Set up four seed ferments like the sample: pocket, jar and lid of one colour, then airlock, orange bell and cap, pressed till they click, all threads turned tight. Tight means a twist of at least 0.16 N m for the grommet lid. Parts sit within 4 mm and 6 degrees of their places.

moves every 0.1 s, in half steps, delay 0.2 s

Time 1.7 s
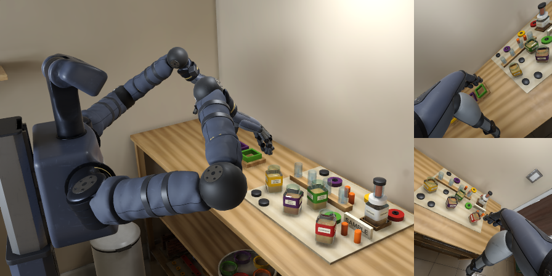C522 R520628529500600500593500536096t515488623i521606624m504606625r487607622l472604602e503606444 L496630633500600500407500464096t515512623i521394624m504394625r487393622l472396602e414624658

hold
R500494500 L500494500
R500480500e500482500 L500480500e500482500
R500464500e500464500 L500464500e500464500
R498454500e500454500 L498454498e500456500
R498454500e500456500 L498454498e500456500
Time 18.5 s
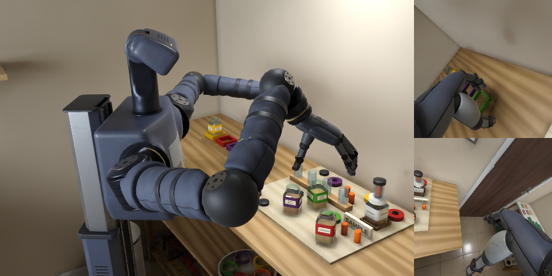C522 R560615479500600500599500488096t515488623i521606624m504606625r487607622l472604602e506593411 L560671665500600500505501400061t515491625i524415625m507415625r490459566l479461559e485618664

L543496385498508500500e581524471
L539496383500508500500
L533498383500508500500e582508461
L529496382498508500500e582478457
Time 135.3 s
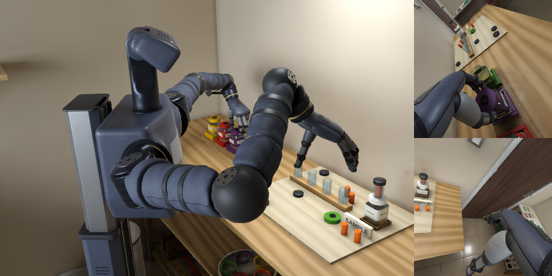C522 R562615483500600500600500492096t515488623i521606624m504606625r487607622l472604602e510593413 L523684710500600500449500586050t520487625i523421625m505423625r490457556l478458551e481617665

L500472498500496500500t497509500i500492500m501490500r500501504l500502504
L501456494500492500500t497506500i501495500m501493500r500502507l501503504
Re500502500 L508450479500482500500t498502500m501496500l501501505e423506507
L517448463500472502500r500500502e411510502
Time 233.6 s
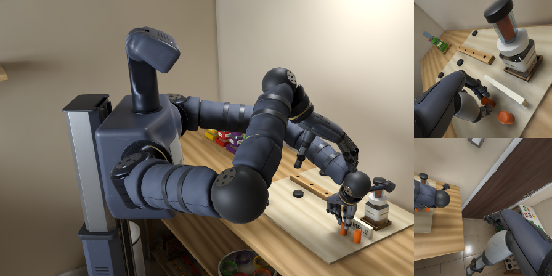C522 R562615483500600500600500492096t515488623i521606624m504606625r487607622l472604602e509593413 L597700547500600500507500400014t515470625i524442626m506440626r490460566l479461559e547626576

Lt501488497i499506498m500505498
Lr500500497l501500497
L500496500t501490497r500500497e500488498
L500476502t501492497l501499498
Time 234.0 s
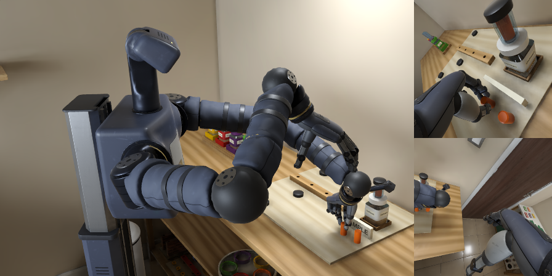C522 R562615483500600500600500492096t515488623i521606624m504606625r487607622l472604602e509593413 L597700547500600500507500400012t515467624i524442626m507439625r490460563l479461557e547626576

L499454508t501493498r500500497l500500498
L497436532i499505499m499504499l500500498
L496430562t501493499i499504499m500503499r500499497l500500498
L496442592t501494499l500499498
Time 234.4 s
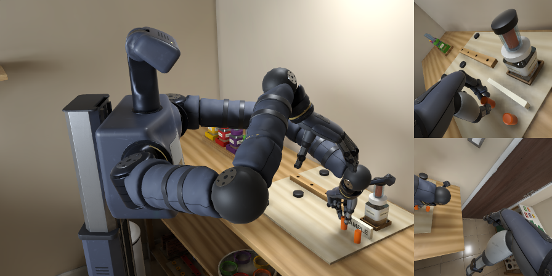C522 R562615482500600500600500492096t515488623i521606624m504606625r487607622l472604602e509593413 L597692550500600500507500400012t515468624i524442626m506440625r490460560l479461554e548619581

L494458610e488460603
L493470618i499503499r500498499l500499500e483468601
L493474618r500499500e475474598
L493476618t500494498m499502499e469476592
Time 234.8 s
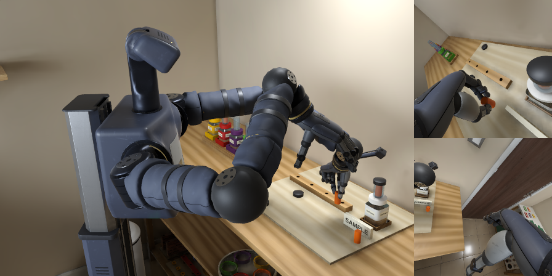C522 R562615483500600500600500492096t515488623i521606624m504606625r487607622l472604602e509593413 L596682569500600500507499400013t515468625i524442626m507440625r490459558l479460552e547612597

L493476618e464478587
L491476618502498500500m500502499e460480581
L487476619
L483476617
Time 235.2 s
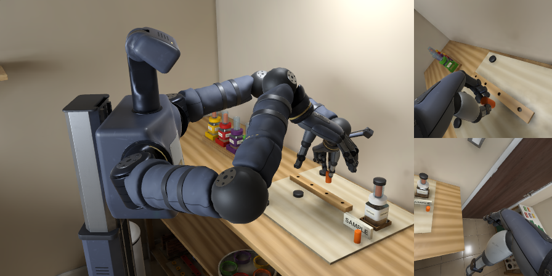C522 R562615483500600500600500492096t515488623i521606624m504606625r487607622l472604602e509593413 L594677594500600500507500400013t515468624i524442626m506439625r490458558l478459553e541606618

L479476617
L473476614
L465474613e433488568
L460474611e430490564
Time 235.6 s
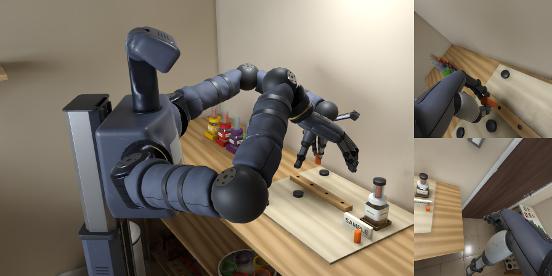C522 R562615483500600500600500492096t515488623i521606624m504606625r487607622l472604602e509593413 L591672620500600500508500400013t515468624i524442626m506439625r490458558l478459553e530604635

L454474608500498500500e422500563
L446476605e418506559
L442476603
L437474599
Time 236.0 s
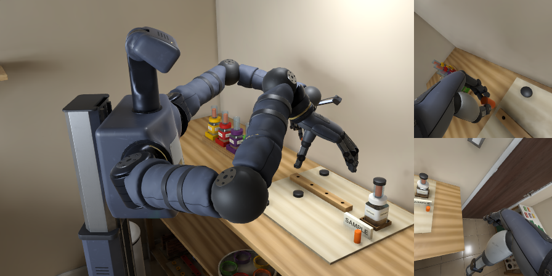C522 R562615483500600500600500492096t515488623i521606624m504606625r487607622l472604602e509593413 L582667644500600500508500400013t515468624i524442626m506439625r490458558l478459553e514603650

L431474596
L425476591
L422476587
L418476585
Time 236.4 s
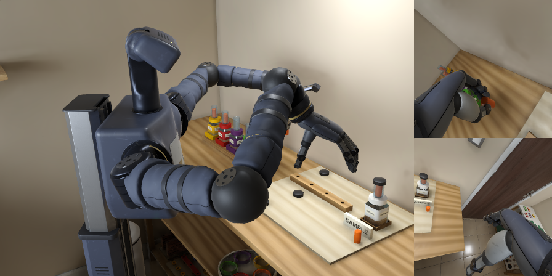C522 R562615483500600500600500492096t515488623i521606624m504606625r487607622l472604602e509593413 L565660668500600500508500400013t515468624i524442626m506439625r490458558l478459553e489609663

L416476583
L416476583
L414476580502498502500
L414478580e436552494
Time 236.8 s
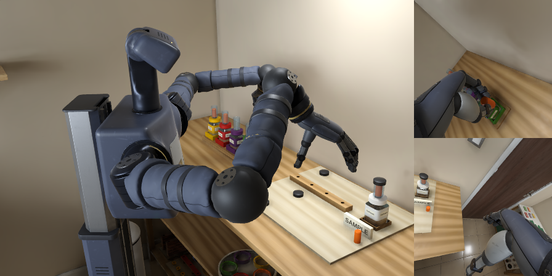C522 R562615483500600500600500492096t515488623i521606624m504606625r487607622l472604602e509593413 L548655686500600499508499400013t515468624i524442626m506439625r490458558l478459553e470619667

L416480581e441550490
L421488577
L425498571
L454520544
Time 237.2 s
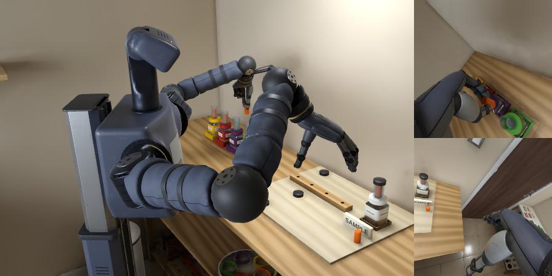C522 R562615483500600500600500492096t515488623i521606624m504606625r487607622l472604602e509593413 L529651704500600500509500400013t515468624i524442626m506439625r490458558l478459553e456629665

L480538518
L498528504
L502510500t502494499r500500501
L500500498
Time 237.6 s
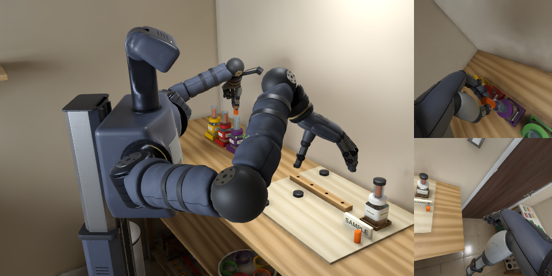C522 R562615483500600500600500492096t515488623i521606624m504606625r487607622l472604602e509593413 L523657710499600500509500400013t515468624i524442626m506439625r490458558l478459553e451632664

hold
L500500500500498498500
L500504498502498498500
L501508494506500497500
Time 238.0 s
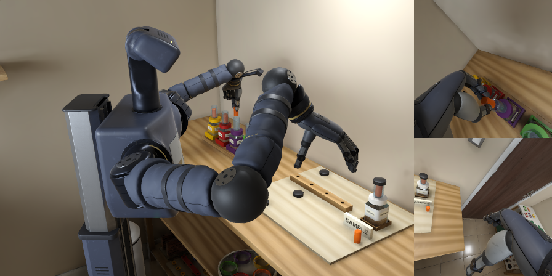C522 R562615483500600500600500492096t515488623i521606624m504606625r487607622l472604602e509593413 L523657710500600500510500400013t516468624i524441626m506439625r490458559l478459553e451632664

L499510494506500497500
L498510496
L500512500
L500512500
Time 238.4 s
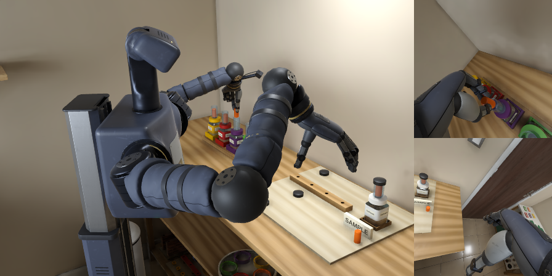C522 R562615483500600500600500492096t515488623i521606624m504606625r487607622l472604602e509593413 L523659709502600504510504401013t516468624i524441626m506439625r490458559l478459553e449633663

L500512500
L500510500t500494498i499504498
L500510500
L500512500
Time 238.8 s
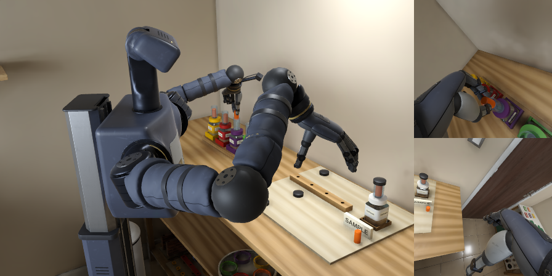C522 R562615483500600500600500492096t515488623i521606624m504606625r487607622l472604602e509593413 L523661709502600504510504401013t516468624i524441626m506439625r490458559l478459553e448633663

L500512500
L500510500
L500510500e498510498
L500508500
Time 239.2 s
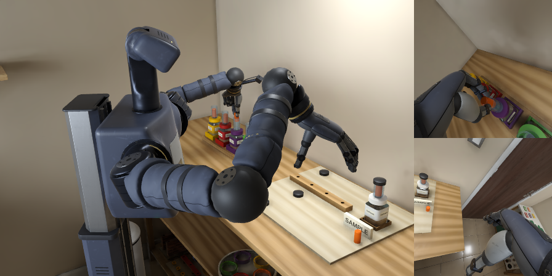C522 R562615483500600500600500492096t515488623i521606624m504606625r487607622l472604602e509593413 L523664709502600504510503401013t515468624i524442625m506439625r490458559l478459553e448634663

hold
hold
hold
L500500498500502500500t500497499i500503499
L500500498500504500500t500499500i500501500m500501500
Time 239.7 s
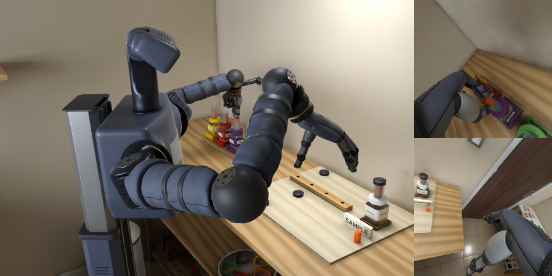C522 R562615483500600500600500492096t515488623i521606624m504606625r487607622l472604602e509593413 L523665709502600504510503401013t515468624i524442625m506439625r490458559l478459553e448635663

Lt500501500i500499500m500499500
L498498500t500502500i500497500m500497500
L500496500500498500500t500503500i500496500m500496500
L500490500498498502500t500505500i500493500m500494500r500500501l500500501
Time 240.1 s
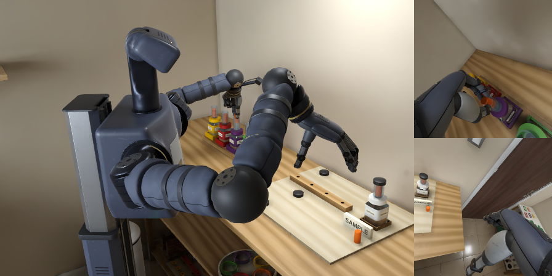C522 R562615483500600500600500492096t515488623i521606624m504606625r487607622l472604602e509593413 L523665709502600504508503400016t515470624i524440625m506438625r490458559l478459553e447635662

L500472500498502502500t500506500i500491500m500493500r500502503l500500502
L503454494498508502500r500502503l500500503
L515444469498520502500r500502503l500500503
L530444440498532502500r500500502
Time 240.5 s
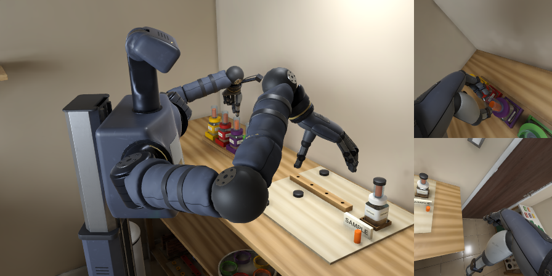C522 R562615483500600500600500492096t515488623i521606624m504606625r487607622l472604602e509593413 L523659709501600502507502400030t515476624i524431625m507430625r490460561l478459555e449633663

L540466415498540502500r500500502l500500502e508504501
L547492402498542502500r500500502
L550510396498542500500r500500503l501502502
L550516394498542500500
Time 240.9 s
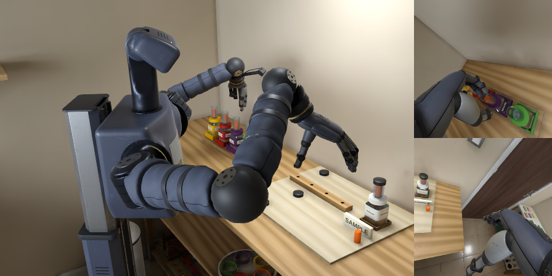C522 R562615483500600500600500492096t515488623i521606624m504606625r487607622l472604602e509593413 L531652692500600501479501402032t515477624i524430625m507430625r490460564l478459558e450633663

L550516394498542500500l500501501e514492505
L550516394498544500500l500500501e522488506
L550514394498544500500e530486507
L550516394498542500500e537482507
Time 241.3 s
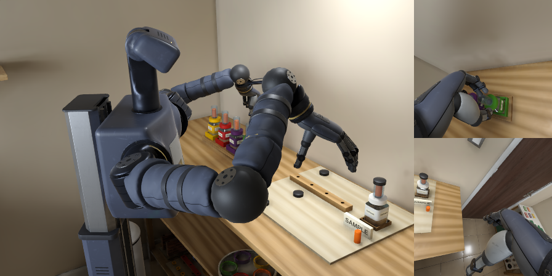C522 R562615483500600500600500492096t515488623i521606624m504606625r487607622l472604602e509593413 L542655669500600501449501414032t515477624i524430625m507430625r490460566l478461559e454631665

L552516396498542500500
L550516396498542500500
L550516394500542500500
L550514394500544498500
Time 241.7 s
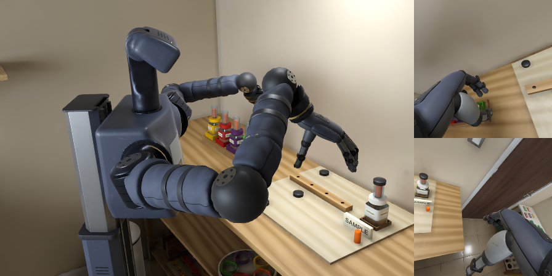C522 R562615483500600500600500492096t515488623i521606624m504606625r487607622l472604602e509593413 L552659646499600500425500434032t515477624i524430625m507430625r490460566l479461560e463625666

L550514394498544498500
L550516394498542500500
L552516396498542500500
L552516396498542500500e584452480
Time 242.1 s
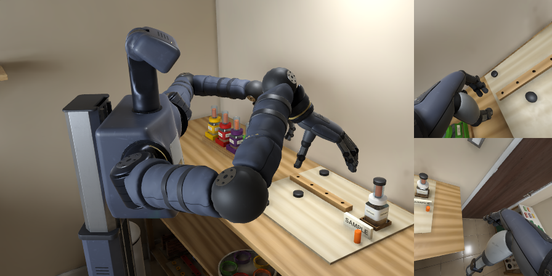C522 R562615483500600500600500492096t515488623i521606624m504606625r487607622l472604602e510593413 L563662623500600501408500461032t515477624i524430625m507430625r490460566l479461560e478614666

L550514394498542500500e589450470
L552512394500542498500
L552514394500542498500
L552516394498544498500
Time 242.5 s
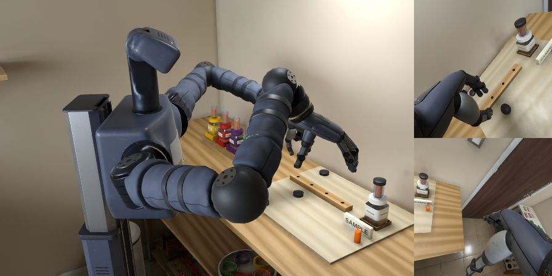C522 R562615483500600500600500492096t515488623i521606624m504606625r487607622l472604602e510593413 L574665600499600501400499492032t515477624i524430625m507430625r490460566l479461560e498604660

L552514396498544500500
L552514396498542500500e582480439
L552514394498542498500e579482433
L552514394498542498500
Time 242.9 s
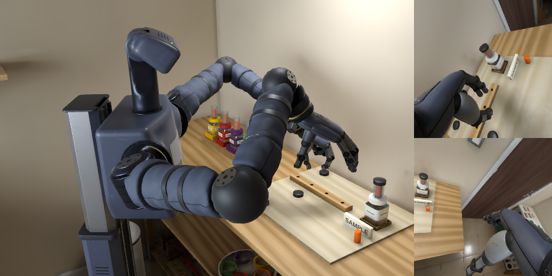C522 R562615483500600500600500492096t515488623i521606624m504606625r487607622l472604602e510593413 L584669577499600500403499524032t515477624i524430625m507430625r490460566l479461560e516599647

L552516394498542498500
L554518397498542498500
L551528400498544498500
L547542406498542498500e558534417
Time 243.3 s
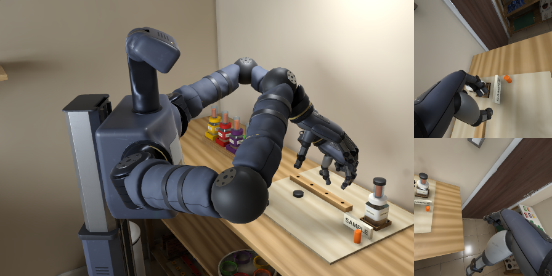C522 R562615483500600500600500492096t515488623i521606624m504606625r487607622l472604602e509593413 L595673554499600500415499553032t515477624i524430625m507430625r490460566l479461560e532599631

L539562421498540498500
L531576443500538498500
L519572472500528498500
L509556493498516498500
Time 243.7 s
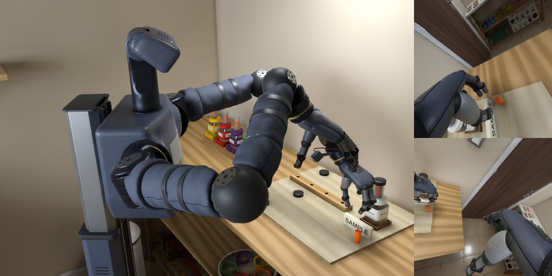C522 R562615482500600500600500492096t515488623i521606624m504606625r487607622l472604602e509593413 L603685537499600501436499576032t515477624i524430625m507430625r490460566l479461560e542610615

L502530500
hold
L502500500500500500500
hold
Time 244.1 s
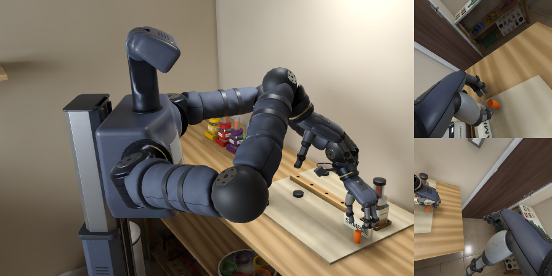C522 R562615483500600500600500492096t515488623i521606624m504606625r487607622l472604602e509593413 L604693536500600500441500581032t515477624i524430625m507430625r490460566l479461560e543617613

hold
L500510502t500496500i500504500m500504500
L500522502i500505500m500505500
L500530502t500496500i500505500
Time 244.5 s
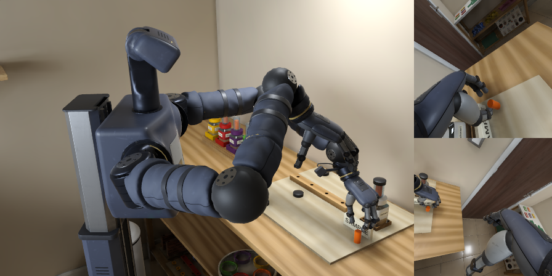C522 R562615483500600500600500492096t515488623i521606624m504606625r487607622l472604602e509593413 L604693536500600500441500581032t515477624i524430625m507430625r490460566l479461560e543617613

L500528500t500496500i499505500m500505500e503512492
L500520500i499505500m500505500e500506496
L500512500t500496500i500505500m500505500e500506498
Lt500496500i500505500m500505500e500502498
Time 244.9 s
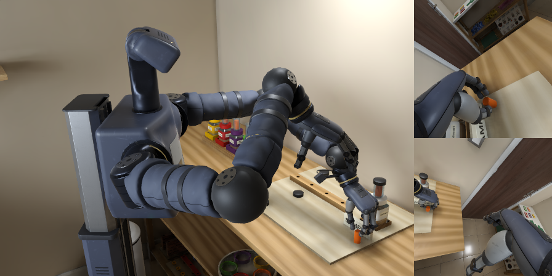C522 R562615483500600500600500492096t515488623i521606624m504606625r487607622l472604602e509593413 L604699536500600500441500581018t515471624i523438625m507437625r490460566l479461560e543621612

Lt500501500i500505500m500505500
Lt500498499i500502499m500501499r500500499
Lt501492498i499502499m500501499r500499498l500500498
Lt501486496i499503498m499502498r500500497l501500497
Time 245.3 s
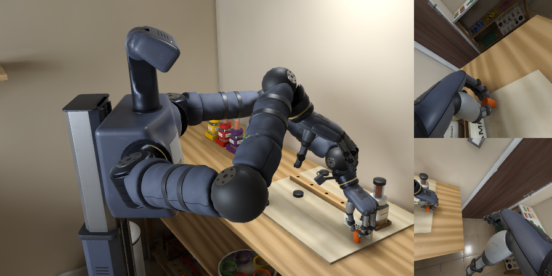C522 R562615483500600500600500492096t515488623i521606624m504606625r487607622l472604602e509593413 L604700536500600500441500581015t515472625i524442626m507441625r490460566l479461560e543621612

Lt501488497m499504498r500500497
L500496500i499506498m500505498r500500497l501499497
L500478502t500493498r500500497
L497454506t500494499i499505499m500504499r500500497l500500498
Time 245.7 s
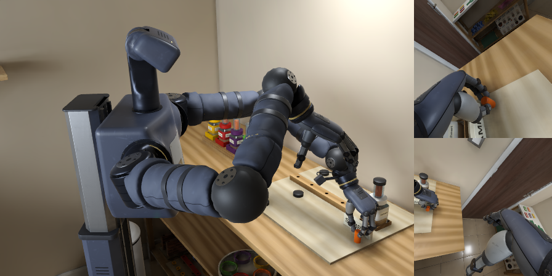C522 R562615483500600500600500492096t515488623i521606624m504606625r487607622l472604602e509593413 L604700536500600500441500581012t515468624i524441625m506440625r491460563l479461557e543621612

L490428521t500494499i499504499r500500497l500500498
L480414540t500494499i499503499m500503499l500500498e477448552
L470418565r499499498l500499498e463448571
L460432585e450462584
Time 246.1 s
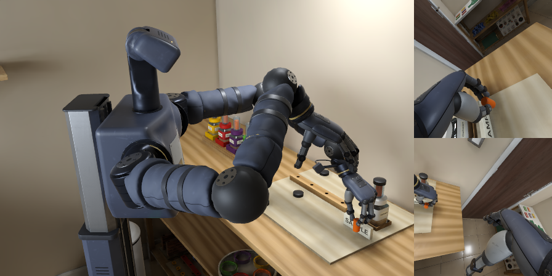C522 R562616482500600500600500492096t515488623i521606624m504606625r487607622l472604602e509593413 L602686540500600500441500581013t515469624i523441625m506440625r491460559l479460554e541613619

L455450598t500494498m500502499r499498499e440476589
L452462604i500502499e429488590
L452470606r500499500e424498585
L452474608t500495499e418502579
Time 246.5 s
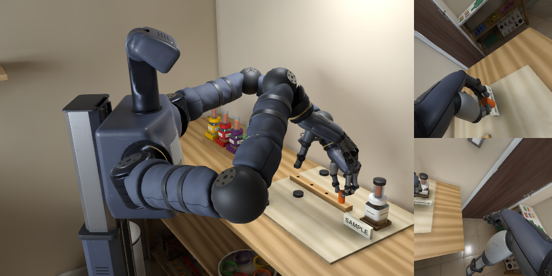C522 R562615483500600500600500492096t515488623i521606624m504606625r487607622l472604602e509593413 L593674561500600500441500581013t515469624i523441625m506440625r490458558l478459553e528607638

L450476608l500500501e413504572
L450476608e410506564
L450474608
L450474608
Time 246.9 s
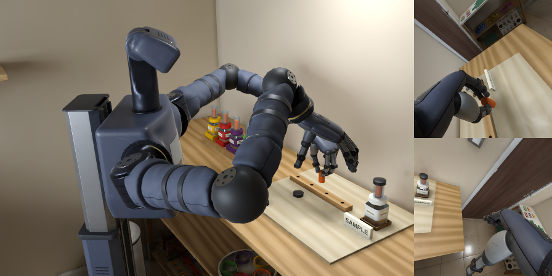C522 R562615483500600500600500492096t515488623i521606624m504606625r487607622l472604602e509593413 L582669584500600500441500581014t515469624i524441625m506440625r490458558l478459553e509607654

L450474608
L452474608
L452474608
L452474608
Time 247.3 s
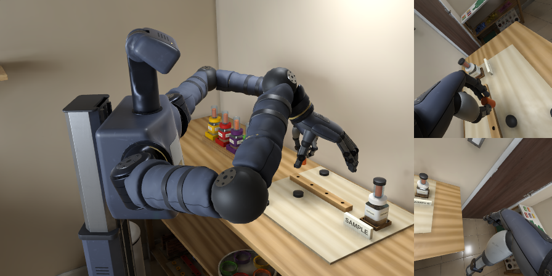C522 R562615483500600500600500492096t515488623i521606624m504606625r487607622l472604602e509593413 L572663607500600500441500581014t515469624i524441625m506440625r490458558l478459553e489612663

L452474608
L452474608
L452474608
L450474610
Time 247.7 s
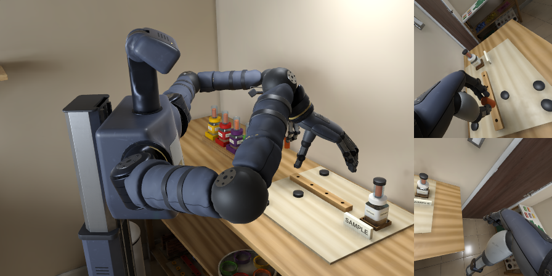C522 R562615483500600500600500492096t515488623i521606624m504606625r487607622l472604602e509593413 L561657630500600500441500581014t515469624i524441625m506440625r490458558l478459553e473617667

L450474610502498500500
L452474608
L452474608e482512498
L452474608500500502500e492510499
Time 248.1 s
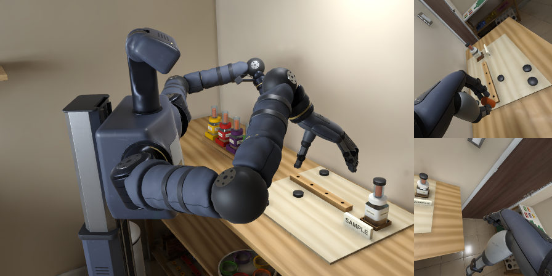C522 R562615483500600500600500492096t515488623i521606624m504606625r487607622l472604602e509593413 L550652653501600500441500580014t515469624i524441625m506440625r490458558l478459553e462620667

L452476608e498502500
L452482606e504498500
L457504596e506498501
L464530583
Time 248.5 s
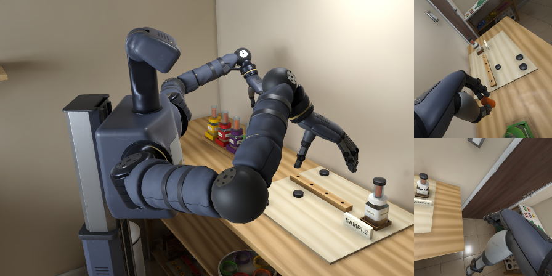C522 R562615483500600500600500492096t515488623i521606624m504606625r487607622l472604602e509593413 L540647676501600499441501580014t515469624i524441625m506440625r490458558l478459553e461621667

L477546550
L492548519
L500530504
hold
